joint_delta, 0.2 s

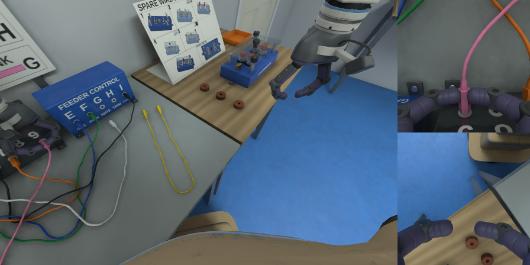R joints 153 33 -125 113 -74 44 70, 346 -278 175, 0 0 -100, 0 100 0, 22, tips 0 -20 129, 0 19 130. L joints 131 44 -132 98 -71 24 89, 410 376 41, 0 0 -100, -65 76 0, 5, tips 0 11 130, 0 -11 131. Torso joints 375. Base. Camera 106 -15 415, 59 -11 -80, -18 -98 0

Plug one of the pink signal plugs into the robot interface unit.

R499499499498500500499501t500500500i500500500 L497496497484501500491495t500483487i500527478 B500500500
